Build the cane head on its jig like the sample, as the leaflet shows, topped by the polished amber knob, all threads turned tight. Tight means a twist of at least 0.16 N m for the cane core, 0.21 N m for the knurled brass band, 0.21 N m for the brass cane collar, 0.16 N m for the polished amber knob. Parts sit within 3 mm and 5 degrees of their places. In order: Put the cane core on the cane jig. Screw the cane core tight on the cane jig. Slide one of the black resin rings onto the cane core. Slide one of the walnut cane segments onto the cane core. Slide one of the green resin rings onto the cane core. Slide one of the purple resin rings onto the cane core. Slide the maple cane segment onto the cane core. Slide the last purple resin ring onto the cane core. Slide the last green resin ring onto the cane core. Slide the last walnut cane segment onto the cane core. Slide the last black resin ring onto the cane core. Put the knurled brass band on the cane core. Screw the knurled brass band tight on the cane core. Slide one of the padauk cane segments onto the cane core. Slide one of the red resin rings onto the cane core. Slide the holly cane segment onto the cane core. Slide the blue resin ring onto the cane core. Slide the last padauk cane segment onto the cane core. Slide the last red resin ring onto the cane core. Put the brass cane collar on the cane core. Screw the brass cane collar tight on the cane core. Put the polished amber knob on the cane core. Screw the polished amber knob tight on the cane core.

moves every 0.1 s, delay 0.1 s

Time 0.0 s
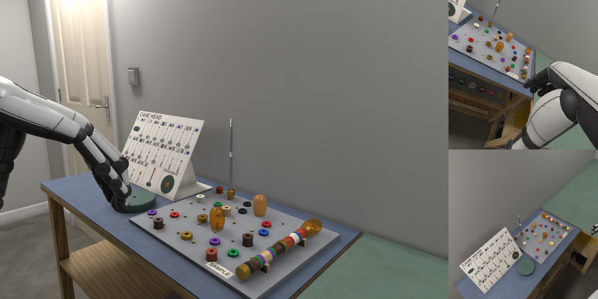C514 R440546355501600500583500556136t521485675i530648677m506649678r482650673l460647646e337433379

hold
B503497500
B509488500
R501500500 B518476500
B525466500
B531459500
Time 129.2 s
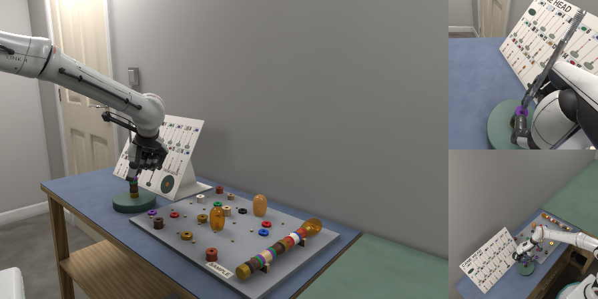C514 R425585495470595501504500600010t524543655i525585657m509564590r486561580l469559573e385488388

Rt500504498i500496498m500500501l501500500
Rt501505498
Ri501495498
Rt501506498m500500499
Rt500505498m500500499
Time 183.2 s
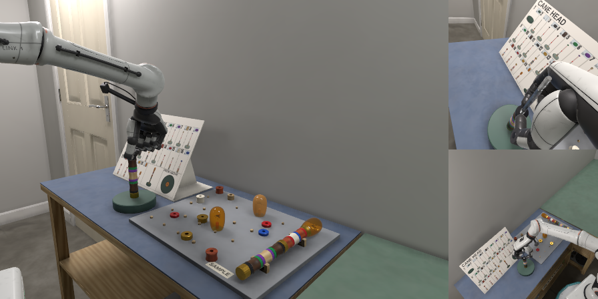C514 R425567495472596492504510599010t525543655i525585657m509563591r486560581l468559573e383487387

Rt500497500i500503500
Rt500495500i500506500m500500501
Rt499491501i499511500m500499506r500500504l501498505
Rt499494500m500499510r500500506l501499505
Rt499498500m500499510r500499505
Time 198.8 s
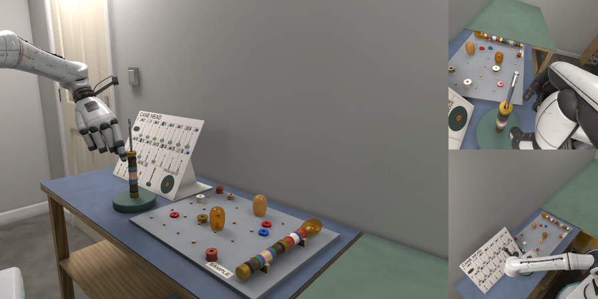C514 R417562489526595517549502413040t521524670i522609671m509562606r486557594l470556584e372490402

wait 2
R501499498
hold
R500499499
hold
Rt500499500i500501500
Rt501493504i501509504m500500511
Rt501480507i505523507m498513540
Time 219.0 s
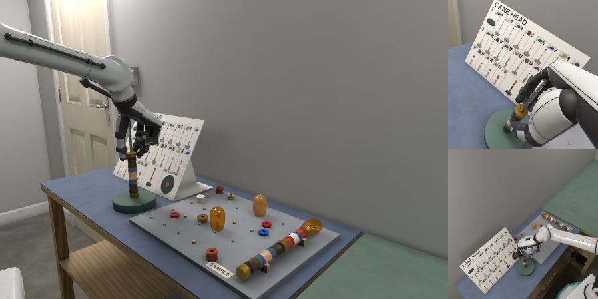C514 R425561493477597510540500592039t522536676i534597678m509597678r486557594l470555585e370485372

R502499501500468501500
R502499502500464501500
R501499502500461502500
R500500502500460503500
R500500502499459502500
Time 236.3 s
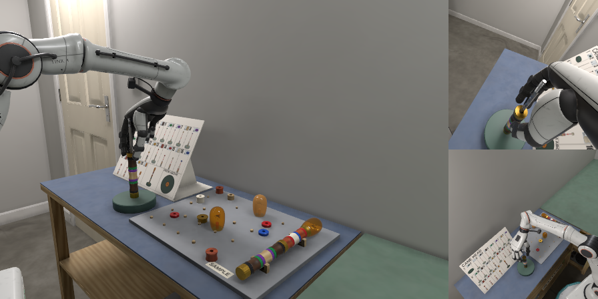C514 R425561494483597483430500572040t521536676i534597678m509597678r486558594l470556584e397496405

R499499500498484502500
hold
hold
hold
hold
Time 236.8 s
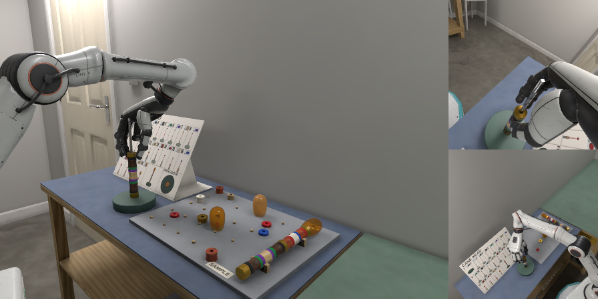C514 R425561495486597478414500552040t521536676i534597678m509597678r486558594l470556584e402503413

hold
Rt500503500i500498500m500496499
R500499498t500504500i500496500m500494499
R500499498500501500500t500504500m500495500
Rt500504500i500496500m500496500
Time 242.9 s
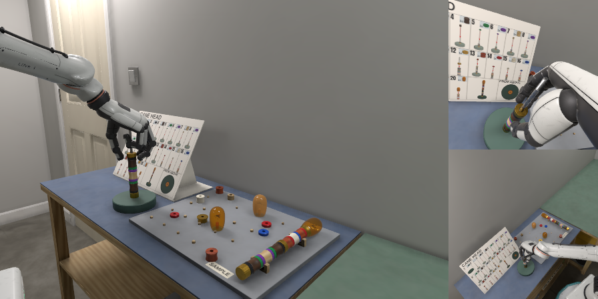C514 R423562493489597522591501540039t521536676i534597678m509597677r486557593l469556584e368485365

R503498499501478500500
R502498499501481501500
R502499499501481501500
R502499500501480501500
R502499500501479501500
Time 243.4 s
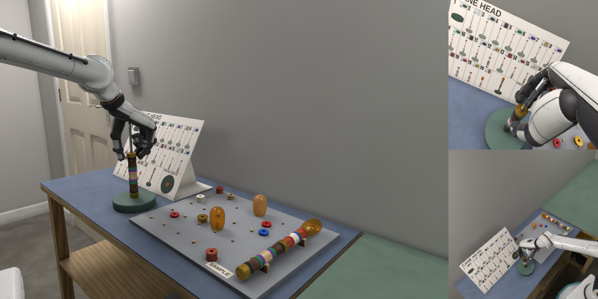C514 R424562493481597516567501574039t521536676i534597678m509597677r486557594l470555584e367485366

R502499500501477501500
R502499501501476501500
R502499501501474501500
R501499501501471502500
R502499502500467502500
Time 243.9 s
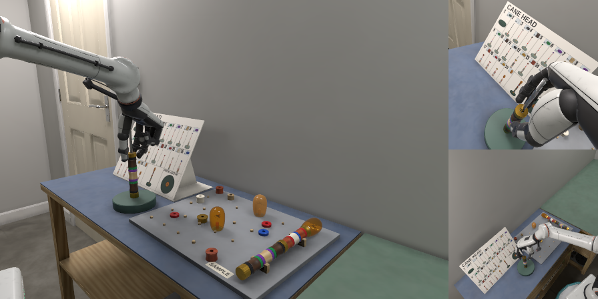C514 R425562493476597506528501596039t521536676i534597678m509597677r486557594l470555584e373485375

R502499502500463502500
R501499502500460502500
R501499502500460502500
R500499502500460502500
R499499502499459502500
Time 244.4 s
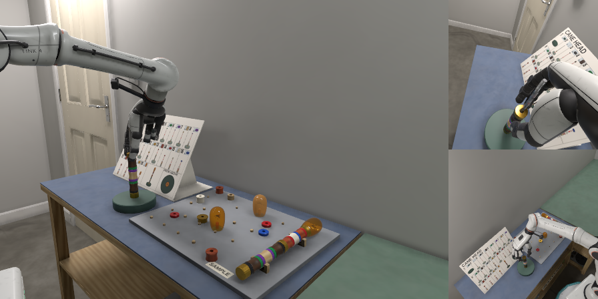C514 R425562494478597489459501591039t521536676i534597678m509597677r486557594l470555584e390491394

R499499502499465502500
R499500502498473502500
R499499500498482502500
hold
R500499499499498501500
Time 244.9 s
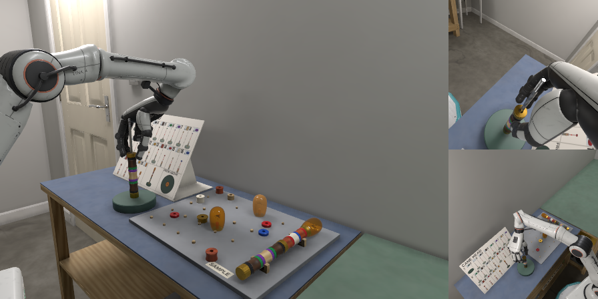C514 R425562495487597479415500553039t521536676i534597678m509597677r486557594l470555584e402502413

hold
hold
R499500498t500505500i500496500m500496500
R499500498500501500500
R500499498500502500500i500496500m500496500
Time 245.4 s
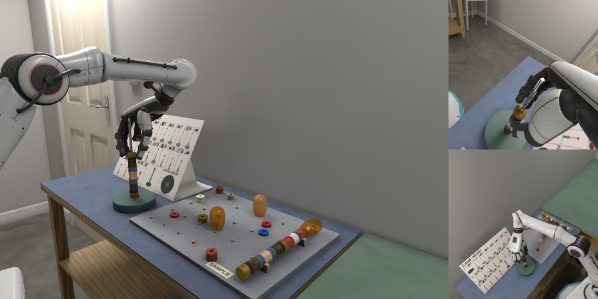C514 R425562495487597477414500551038t521537676i534596678m509596677r486557594l470555584e402503414

Rt500504500i500496500m500496500
R500499499500502500500i500496500m500496500
R499499499500504500500t500503500i500496500m500496500
R500499498500510500500t500504500i500496500m500496500
R500499497501517500500t500499500i500496500m500501500
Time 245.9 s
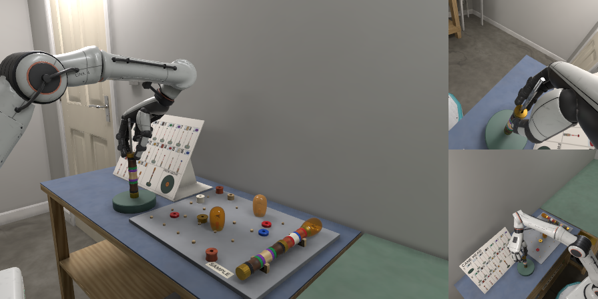C514 R425562495486596478417500556025t521543677i534589678m509590678r486557594l470555584e402502413

R501499496501527499500t501502500i499499500m500499500
R501499495501536499500t501508498i499498499m499496498r500500497l500500498
R501499495501541499500t502514496i498495498m499493497r500500496l501500496
R500499495501542499500t501514496i499493498m499492497r500500496
R499499495501542498500i499493498m500492497r500500496l501501496
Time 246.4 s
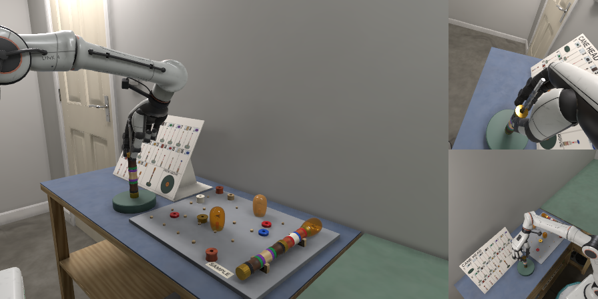C514 R425562494475596487458501591022t521546676i534588678m509589678r486557591l470555582e392491396

R499499495501540497500r500500496l501501496
R499499495501537497500r500500496
R499499496501534498500r500501496l500501497
R499499496501530498500r500501496l500501497
R499499496500526498500
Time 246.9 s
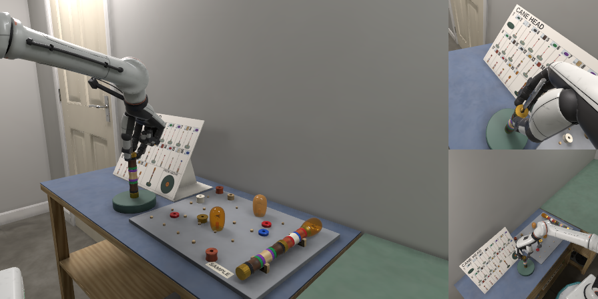C514 R425562494474596507530502595021t520547676i534587678m509589677r486557585l470557577e374485376

R499499496500524498500r499501496l500501497
R499499497500522498500
R499499497499521498500
R499500497499520498500i498492498r500502499l500501499
R499500497499520499500
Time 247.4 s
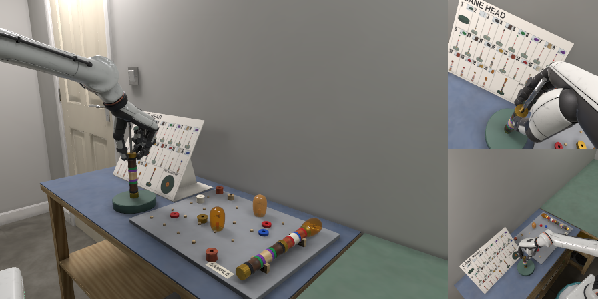C514 R424562494480596518569501572021t521547676i534588678m509589678r486558581l469558573e367485366

R499499497499521499500
R499500497499523499500r499502499
R499500497499525499500
R498499497499529499500
R498499498499533499500
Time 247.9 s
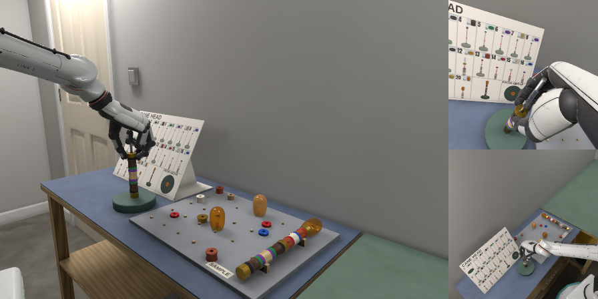C514 R424562494490596524593501537021t522547676i534588678m509589677r485561580l469559572e367485365

R498499499499537499500
R498499499499538499500
R498499500499540500500
R498498500499540500500
R499498501498540500500
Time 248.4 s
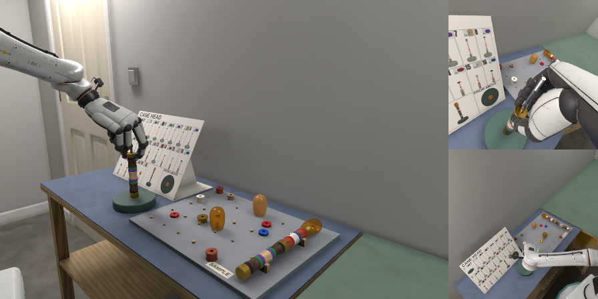C514 R423562494509596526594500467021t522546676i534587678m509588677r485561579l469559572e371486382

R499499501499539501500
R499499501499534501500t500514496i499494498m500495499
R499499500499526501500
R500499500500515501500
R500499499500505500500
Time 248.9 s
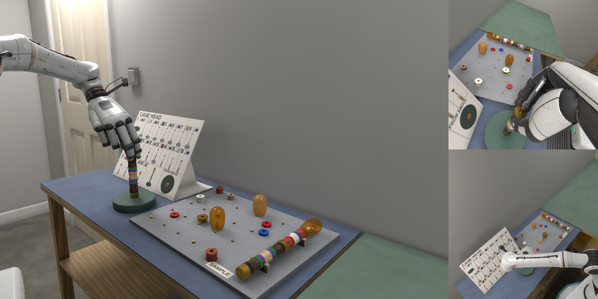C514 R423562494522597514553500415021t520545676i534587678m509588678r485561579l469559572e374493408

hold
hold
Rt501509498i499496499m500496499
R500499498500499501500t500502500i500499500m500499500
R500499498500498500500t500499500i500501500m500501500
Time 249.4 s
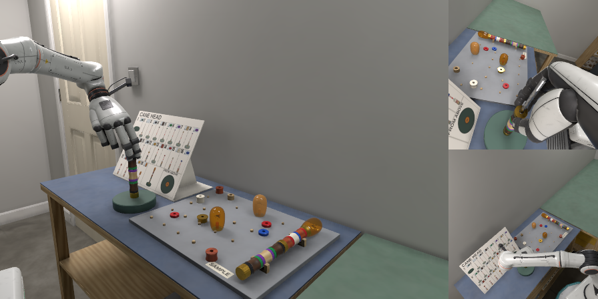C514 R424562494523597513550500413021t520545676i534587678m509588678r485561579l469559572e375494410

R499499498500498500500t500499500i500502500m500502500
R499499499500496500500t500499500i500502500m500503500
R500499499500492500500t500498500i500503500m500503500
R500499497500485500500t500493500i500507500m500506500r500499502l500499502
R501499496500478500500t501493500m500506500r500500505l501496504
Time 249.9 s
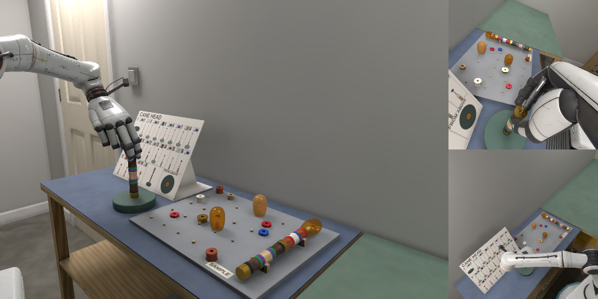C514 R423562494521597514558499419028t520542677i534590678m509591678r485561580l469559572e374493408

R501498496501470501500i500505500r500498505l500499506
R501498496501464501500r500497509l501499504
R502498496500461500500l501499508
R502498497500460500500r500501505
R502499497501459501500r500500503l501498504
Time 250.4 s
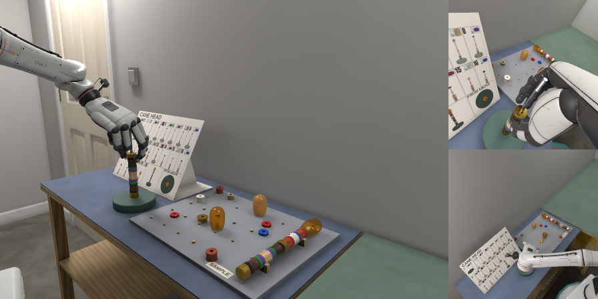C514 R424562494508597523595500470040t521536677i534597678m509597678r486557590l469556581e372486386

R503499497502460501500r500500503l501500502
R502498497502464500500r500499502
R502498498501467500500r500499502
R502498498501471500500
R503498498502475500500
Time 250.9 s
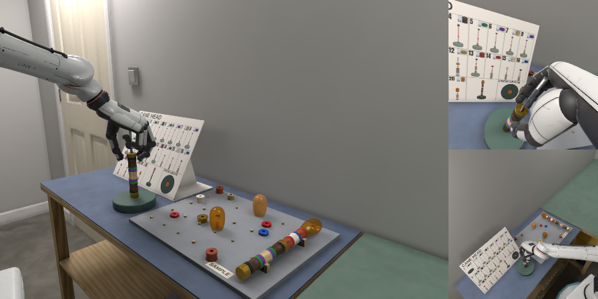C514 R424563493489597522592501539040t521536677i534597678m509597678r486557594l470555585e368485366

R503498499502477500500
R503498499501479500500
R502498499501480501500
R502499500501480501500
R503499500501480501500
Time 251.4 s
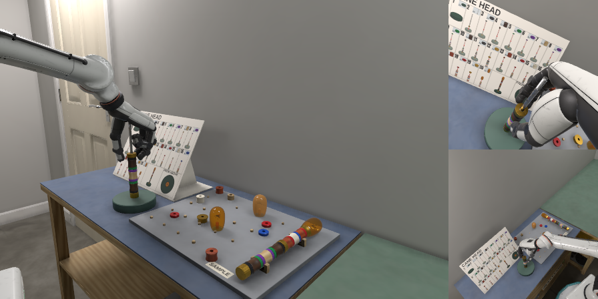C514 R424562493481597516568501573040t521536677i534597678m509597678r486557594l470555585e367485365

R502499500501479501500
R502499500501477501500
R502499501501475501500
R502498501501473501500
R502498501501471501500
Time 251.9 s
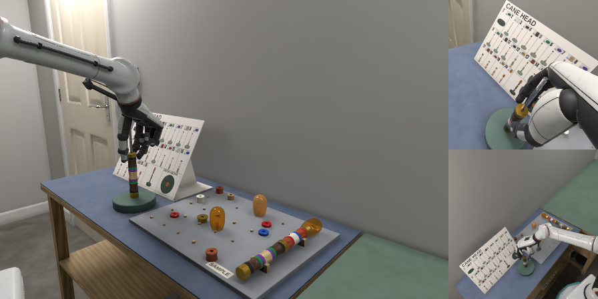C514 R425562493476597506530501596040t521536677i534597678m509597678r486557594l470555585e372485373

R502499502501467502500
R501499502500462502500
R501499502500459502500
R501499503500458502500
R500500502499460502500
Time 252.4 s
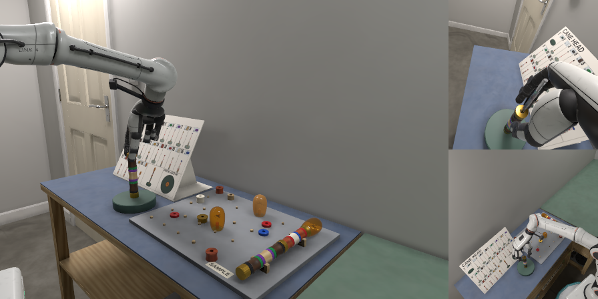C514 R425562494478597490461500592040t521536677i534597678m509597678r486557594l470555585e388489391

R499499502499461502500
R499499502499467502500
R499500501498475502500
R499499500498485502500
hold
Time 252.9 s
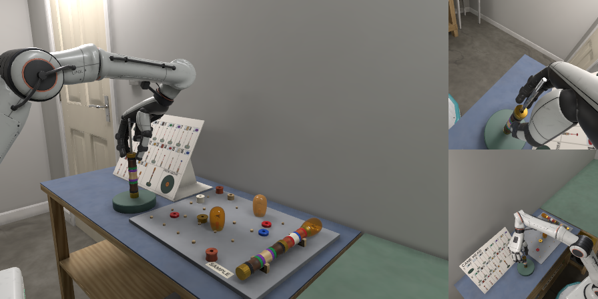C514 R425562494487597479416500554040t521536677i534597678m509597678r486557594l470555585e401501411

hold
R500500498499500500500
hold
R500499499t500502500i500499500m500498500
Rt500506500i500495500m500495500
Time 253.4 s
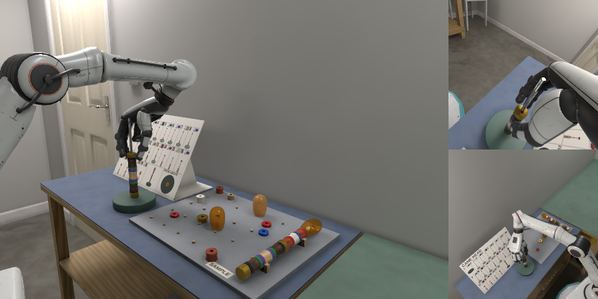C514 R425562494487596477414500552040t521536677i534597678m509597678r486557594l470555585e402503414

R500499498500501500500m500495500
Rt500505500i500495500m500495500
R499499499501501500500t500504500i500495500m500495500
R499499499501502500500t500504500i500495500m500495500
R500498498500503500500t500504500i500494500m500494500
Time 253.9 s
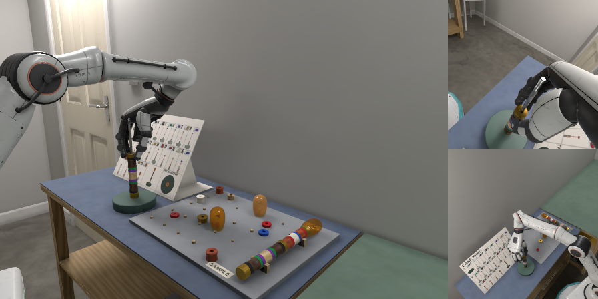C514 R425562495486597478415500553025t521543677i534589678m509589678r486557594l470555585e402503413

R501498498500508500500t501500500i500494500m500499500
R501499497500515500500t501504499i499497499m500497498r500500499
R501499496500525499500t501510497i499496498m499494497r500501496l500501497
R501499496501534499500t502516495i498494497m499491496r500500496l501500496
R501499495501540499500r500500496l501501496
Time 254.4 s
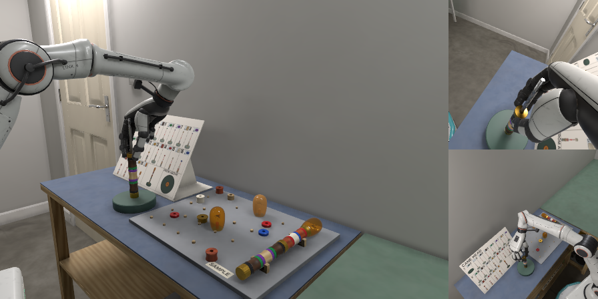C514 R425562494480596481435501576022t521545677i534587678m509588678r486557592l470556583e399498406

R500499495501542498500i499493498m500491497r500500496l501501496
R500499495501543498500r500500496
R499499495502541498500r500501496l501501497
R499499495501537498500r500501496l500501497
R498499495501534498500
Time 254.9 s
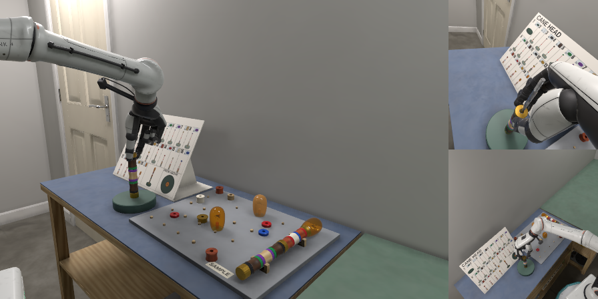C514 R425562494473596501508501600021t521546676i534587678m509588678r486557586l470557577e381486384

R498500496500530497500r500501496l500501497
R498500496500527498500
R498500496500525498500t501513497i498492498r499501497l500501497
R498500496500523498500
R498500497499521499500r499502498
